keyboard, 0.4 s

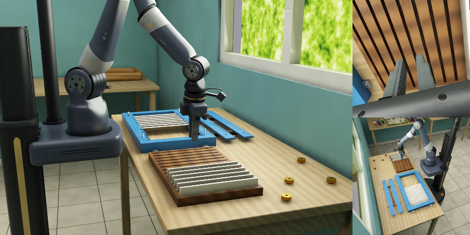R 55 357 1176, -3 99 10, 27 11 -96, 18. Base. Camera 448, 0 24 97, 100 0 0

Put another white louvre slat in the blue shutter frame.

> d17 f1 s67 k5 l1
